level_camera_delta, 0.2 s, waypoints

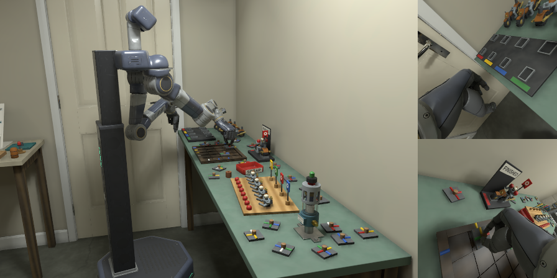R 106 520 1889, 1 100 -2, 83 -2 -56, 3, tips 15 33 124, 16 58 125, 7 44 65, -10 42 57, -22 42 52. L -222 487 2128, 0 100 0, -12 0 -99, 20, tips 15 -22 125, 15 -71 126, 7 -43 74, -10 -41 66, -21 -39 60. Base. Camera 566, -1 25 97, 100 2 0

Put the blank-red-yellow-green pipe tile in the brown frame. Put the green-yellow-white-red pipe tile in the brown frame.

R500506501504500507497t501507498i501493498m500500501r500500500l500500500 L500500500500500500501t500500500i500500500m500499499r500500499l500500500
